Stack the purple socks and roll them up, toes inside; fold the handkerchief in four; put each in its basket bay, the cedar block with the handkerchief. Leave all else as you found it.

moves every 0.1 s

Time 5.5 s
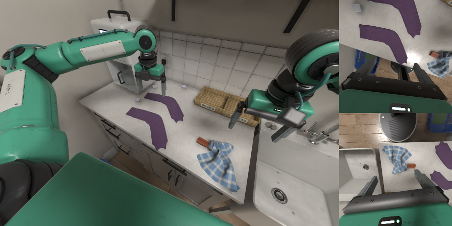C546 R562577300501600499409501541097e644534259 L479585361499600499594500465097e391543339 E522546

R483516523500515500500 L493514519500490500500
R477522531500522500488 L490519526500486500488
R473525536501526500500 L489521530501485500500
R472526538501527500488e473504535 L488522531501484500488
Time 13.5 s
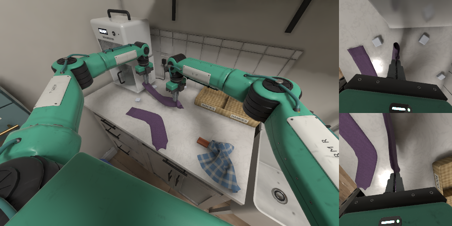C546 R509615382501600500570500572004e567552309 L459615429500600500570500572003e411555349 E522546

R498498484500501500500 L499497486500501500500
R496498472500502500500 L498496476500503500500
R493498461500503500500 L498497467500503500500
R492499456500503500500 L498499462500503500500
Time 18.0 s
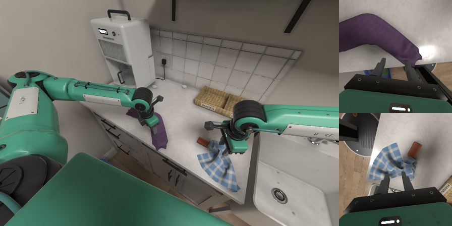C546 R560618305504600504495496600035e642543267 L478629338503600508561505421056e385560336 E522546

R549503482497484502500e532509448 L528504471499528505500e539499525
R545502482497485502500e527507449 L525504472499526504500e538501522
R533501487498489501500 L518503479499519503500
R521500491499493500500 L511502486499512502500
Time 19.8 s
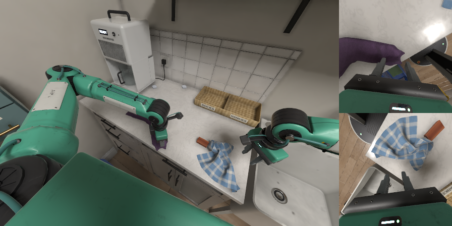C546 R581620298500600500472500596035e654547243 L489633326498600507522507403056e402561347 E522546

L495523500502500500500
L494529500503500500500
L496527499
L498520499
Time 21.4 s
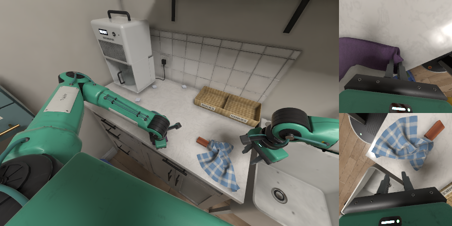C546 R581619298500600500472500596035e654547244 L486646330495597523521523405005e406568349 E522546

L498503503502500500494
hold
hold
hold
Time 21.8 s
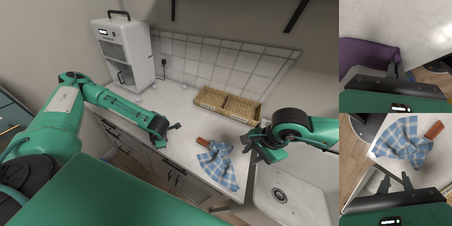C546 R581619298500600500472500596035e654547244 L486646330495597524521524405005e406568349 E522546

L499503501500500500490
hold
L499501501
L499500501
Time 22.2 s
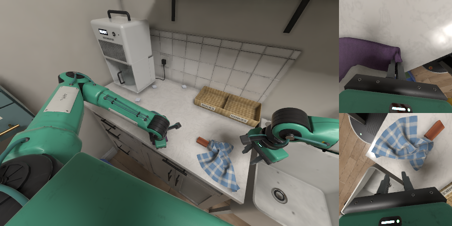C546 R581619298500600500472500596035e654547244 L486646330495597524521524405005e406568348 E522546

L499499500
hold
hold
L500497499495500499500
L499494501489500497500
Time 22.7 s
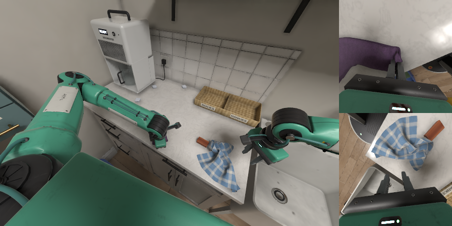C546 R581619298500600500472500596035e654547243 L486645330495598521521522405005e404567348 E522546

L497489504480500496500
L497484507472500494500
L497481511468500493500
L496482516468500492500
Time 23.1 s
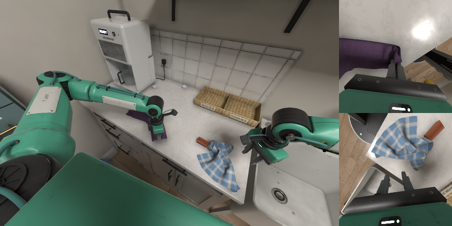C546 R581619298500600500472500596035e654547243 L485639334503599483521483404005e393564342 E522546

L496489520469500492500
L496498521471500493500
L495506519476500495500e510512505
L496510516482500496500
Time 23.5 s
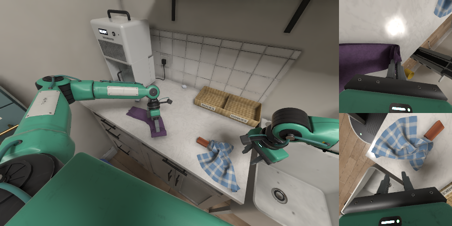C546 R581619298500600500472500596035e654547243 L483638343513582444518443420004e393568341 E522546

L497509510489500497500
L498507505494500499520
hold
L500500500
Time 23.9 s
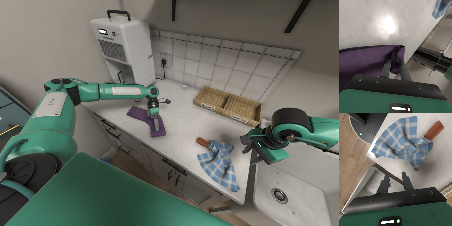C546 R581619297500600500472500596035e654547243 L483641346515574435517433427024e395572342 E522546

L500499499500500500500
L500499500
L499494503504500501500
L498488506508500502505
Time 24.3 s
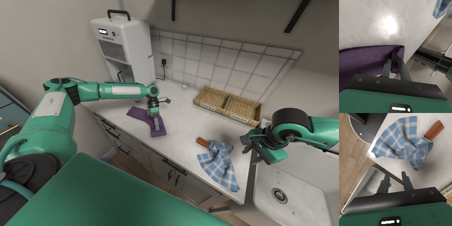C546 R581619297500600500472500596035e654547243 L482640348514577438517436425026e395571342 E522546

L498481506516500503500
L499478503525500505503
L501481495532500507500
L503487486535500508503
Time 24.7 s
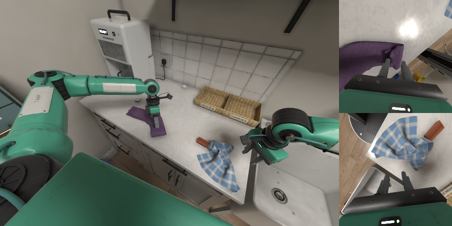C546 R581619297500600500472500596035e654547243 L482632348506596473521472406035e391563340 E522546

L504494479535500509500e508482505
L505499476534500508500
L505500481526500505500
L504500487517500503500
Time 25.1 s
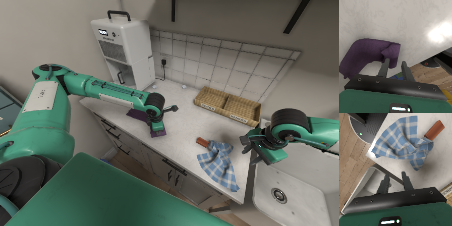C546 R581620298500600500472500596035e654547244 L484632339497599516521517404035e395558344 E522546

L502499494508500501500
hold
hold
hold
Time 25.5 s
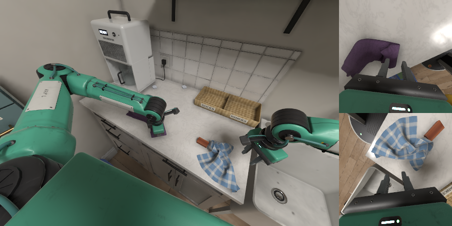C546 R581620298500600500472500596035e654547243 L485632338496598520521521405035e398558345 E522546

hold
hold
L499504501
L497510503
L497517504
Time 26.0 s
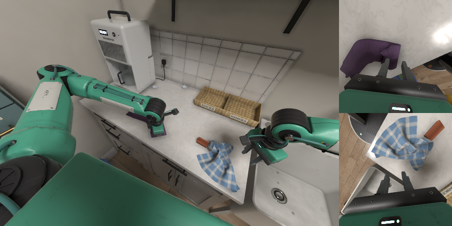C546 R581620298500600500472500596035e654547243 L484635339496598520521521405035e397559345 E522546

L497522505
L498522506
L498520504
L499515501e505503502
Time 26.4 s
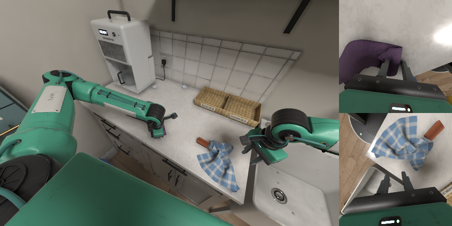C546 R581620298500600500472500596035e654547243 L483644342496598520521520404035e397564344 E522546

L499508501501500501496e503502502
L500503500e503501502
L500502499500500500484e502501501
L500502498
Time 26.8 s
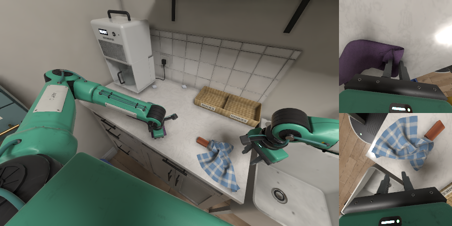C546 R581620298500600500472500596035e654547244 L483645342495598521521521405019e399564345 E522546

L500502498500500500491
L500502497500500500491
L500504497499500499495
L499503497499500499495
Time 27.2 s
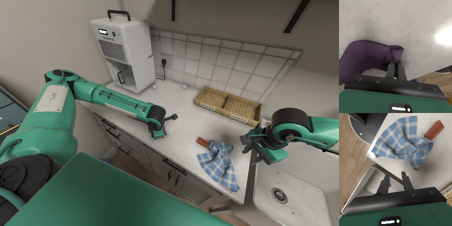C546 R581619298500600500472500596035e654547244 L483645342496598521521522405007e399564345 E522546

L499503498
hold
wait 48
L499502499
L499498500495499499500
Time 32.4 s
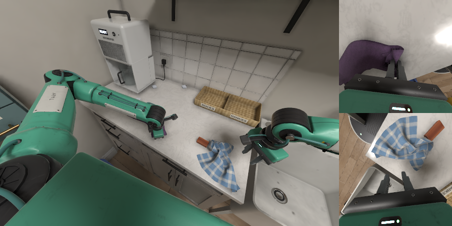C546 R581619298500600500472500596035e654547244 L483645342496598521521522405007e398564345 E522546

L498491501490498498500
L497482505482496496500
L496475510475495494500
L495475515470494491500
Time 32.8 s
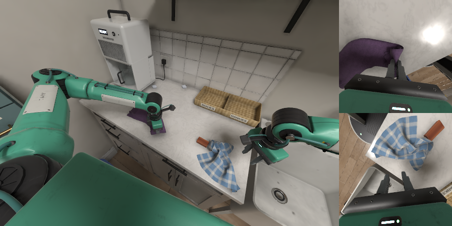C546 R581619298500600500472500596035e654547243 L482639344501600496527496404007e392561341 E522546

L494481519468493489500
L493490523468493489500
L492499525471494489500
L492508526475494490500
